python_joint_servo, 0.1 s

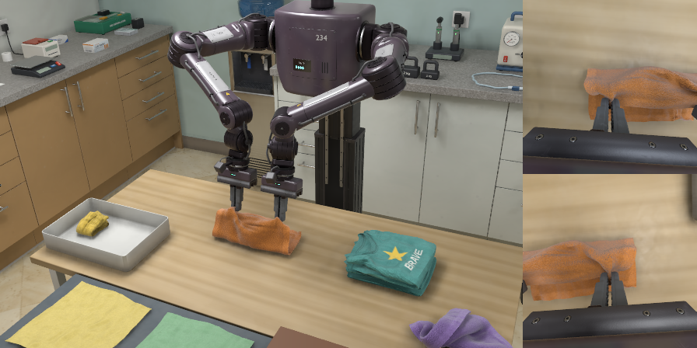R joints 95 22 -121 95 -57 -9 -18, 506 -90 94, 20 0 -98, 0 -100 0, 4. L joints 91 18 -115 91 -62 -11 -18, 507 58 95, 20 0 -98, -1 -100 0, 4. Torso joints 820. Base. Camera 1732 708 985, -76 -44 -47, -47 88 -5
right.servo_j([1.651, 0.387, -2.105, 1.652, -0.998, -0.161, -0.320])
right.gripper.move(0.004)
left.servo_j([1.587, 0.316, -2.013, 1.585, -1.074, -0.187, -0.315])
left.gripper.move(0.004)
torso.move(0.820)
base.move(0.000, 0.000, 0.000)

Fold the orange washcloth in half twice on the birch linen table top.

right.servo_j([1.646, 0.381, -2.126, 1.665, -0.988, -0.147, -0.303])
left.servo_j([1.570, 0.320, -2.016, 1.599, -1.076, -0.181, -0.307])
